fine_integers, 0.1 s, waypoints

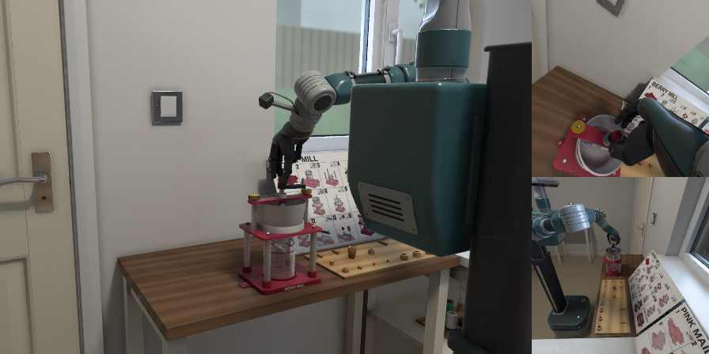R 493 -4 262, 2 7 -100, 99 -17 0, 34, tips 15 22 124, 24 71 126, 6 71 125, -10 41 65, -22 40 59. Base. Camera -410 549 445, 86 -49 -18, -49 -87 2
49314,-428,26174,-23621,-19970,-932,3416,1478,2210,12447,2398,7121,12583,593,7131,12528,-967,4064,6504,-2182,3976,5874,0,0,0

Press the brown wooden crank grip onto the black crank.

49409,-1525,28763,-23673,-19997,-931,3418,1490,2220,12449,2411,7119,12598,591,7126,12531,-970,4047,6505,-2124,3927,5927,32,73,5
